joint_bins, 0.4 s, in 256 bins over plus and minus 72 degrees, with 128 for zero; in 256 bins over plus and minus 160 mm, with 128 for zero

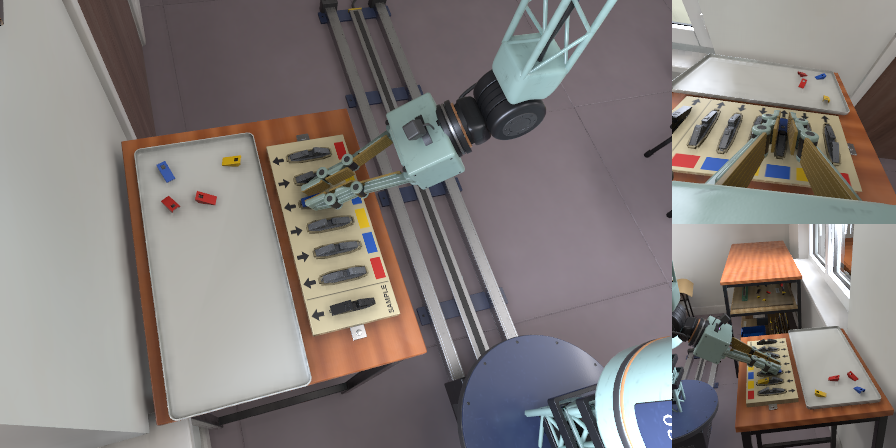R joints 65 59 126 -62 -58 -4, 560 -529 48, 83 0 -56, 0 -100 -1, 15. Torso joints 165. Base. Camera 729 -169 805, -22 -36 -91, -96 26 13

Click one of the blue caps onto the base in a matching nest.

128 128 128 128 128 128 0 128 128 128 128
